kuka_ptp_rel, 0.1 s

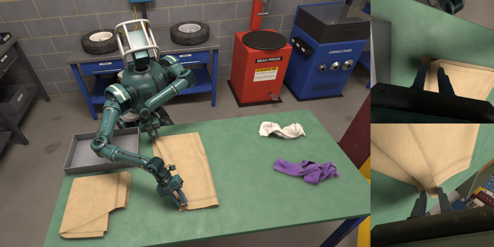R joints 80 52 -77 73 69 -55 72, 674 -370 861, 64 4 -77, 56 66 50, 26. L joints 110 -24 -99 86 -74 84 -114, 275 -172 856, 11 13 -98, 63 76 17, 26. Torso joints 265. Base. Camera 1061 -705 1823, -51 52 -69, 74 67 -5

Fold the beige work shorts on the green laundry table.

R: PTP_REL {A1 -0.08, A2 0.60, A3 0.12, A4 0.51, A5 0.14, A6 -0.05, A7 -0.13}
L: PTP_REL {A1 -0.27, A2 0.19, A3 0.39, A4 0.25, A5 -0.04, A6 -0.58, A7 0.22}
